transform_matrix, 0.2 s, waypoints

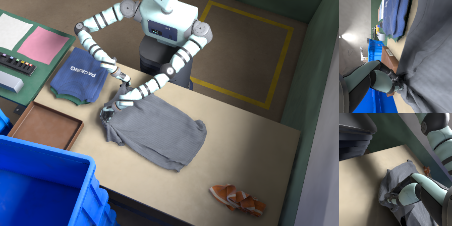R 424 -107 891, 0 0 -100, 0 100 0, 0, tips 13 30 105, 18 42 105, 5 43 106. L 692 -108 889, 57 0 -82, 0 100 0, 0, tips 13 -31 105, 19 -43 106, 2 -45 105. Base. Camera 1418 488 2671, -45 -14 -88, -37 93 5
right matrix: -1.000 -0.003 0.001 0.424 -0.003 1.000 0.003 -0.107 -0.001 0.003 -1.000 0.891; gripper: 0.000; thumb: 0.013 0.030 0.105; index: 0.018 0.042 0.105; middle: 0.005 0.043 0.106
left matrix: -0.820 0.004 0.573 0.692 0.004 1.000 0.000 -0.108 -0.573 0.002 -0.820 0.889; gripper: 0.000; thumb: 0.013 -0.031 0.105; index: 0.019 -0.043 0.106; middle: 0.002 -0.045 0.105
base: 0.000 0.000 0.000

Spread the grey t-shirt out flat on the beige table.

right matrix: -1.000 -0.003 0.002 0.424 -0.003 1.000 0.002 -0.106 -0.002 0.002 -1.000 0.891; thumb: 0.017 0.063 0.089; index: 0.015 0.020 0.093; middle: 0.004 0.031 0.099
left matrix: -0.820 0.004 0.572 0.692 0.003 1.000 -0.002 -0.107 -0.572 0.001 -0.820 0.888; thumb: 0.017 -0.063 0.088; index: 0.015 -0.021 0.095; middle: 0.004 -0.036 0.100
